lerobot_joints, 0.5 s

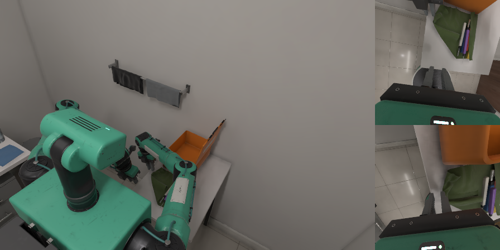R joints 75 -16 -97 53 75 -92 71, 577 166 31, 0 -25 -97, 1 -97 25, 17. L joints 89 44 -100 144 -115 80 -76, 376 122 162, 24 -13 -96, 0 -99 14, 20. Torso joints 653. Base. Camera -138 -368 1063, 72 33 -61, 49 -87 10
{"right_j1.pos": 74.8, "right_j2.pos": -16.1, "right_j3.pos": -97.5, "right_j4.pos": 52.7, "right_j5.pos": 75.3, "right_j6.pos": -92.0, "right_j7.pos": 70.5, "right_grip.pos": 15, "left_j1.pos": 89.2, "left_j2.pos": 43.8, "left_j3.pos": -100.3, "left_j4.pos": 144.3, "left_j5.pos": -114.9, "left_j6.pos": 79.7, "left_j7.pos": -75.7, "left_grip.pos": 18, "t1.pos": 652.5, "forward.pos": 0.0, "left.pos": 0.0, "turn_left.pos": 0.0}

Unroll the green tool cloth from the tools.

{"right_j1.pos": 77.6, "right_j2.pos": -7.0, "right_j3.pos": -93.7, "right_j4.pos": 67.9, "right_j5.pos": 77.8, "right_j6.pos": -89.5, "right_j7.pos": 75.4, "right_grip.pos": 22, "left_j1.pos": 89.2, "left_j2.pos": 43.8, "left_j3.pos": -100.4, "left_j4.pos": 144.3, "left_j5.pos": -115.0, "left_j6.pos": 79.7, "left_j7.pos": -75.8, "left_grip.pos": 18, "t1.pos": 653.1, "forward.pos": 0.0, "left.pos": 0.0, "turn_left.pos": 0.0}
